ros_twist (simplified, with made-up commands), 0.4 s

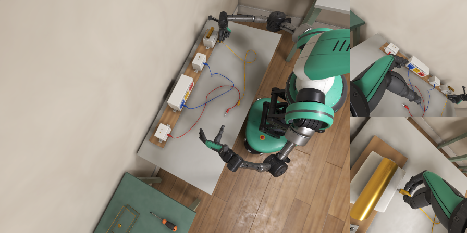R 585 -405 61, 11 51 -85, -27 -81 -52, 7, tips 15 37 123, 23 60 125, 6 58 124, -10 43 56, -22 42 51. L 478 362 360, 21 -91 -36, -92 -31 25, 96, tips 15 12 123, 21 -106 124, 4 -106 125, -13 -107 122, -28 -104 102. Base. Camera 399 592 1402, 26 -23 -94, -94 -26 -20

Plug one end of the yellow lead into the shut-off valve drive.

right_twist: {linear: {x: 0.022, y: -0.007, z: -0.001}, angular: {x: 0.00, y: 0.00, z: 0.00}}
right_gripper: {position: 0.000}
right_thumb: {thumb_x: 0.000, thumb_y: 0.000, thumb_z: 0.000}
right_index: {index_x: 0.000, index_y: 0.000, index_z: 0.000}
right_middle: {middle_x: 0.000, middle_y: 0.000, middle_z: 0.000}
right_ring: {ring_x: 0.000, ring_y: 0.000, ring_z: 0.000}
right_little: {little_x: 0.000, little_y: 0.000, little_z: 0.000}
left_twist: {linear: {x: 0.000, y: 0.000, z: 0.000}, angular: {x: 0.00, y: 0.00, z: 0.00}}
left_gripper: {position: 0.096}
left_thumb: {thumb_x: 0.000, thumb_y: 0.000, thumb_z: 0.000}
left_index: {index_x: 0.000, index_y: 0.000, index_z: 0.000}
left_middle: {middle_x: 0.000, middle_y: 0.000, middle_z: 0.000}
left_ring: {ring_x: 0.000, ring_y: 0.000, ring_z: 0.000}
left_little: {little_x: 0.000, little_y: 0.000, little_z: 0.000}
cmd_vel: {linear: {x: 0.000, y: 0.000}, angular: {z: 0.000}}
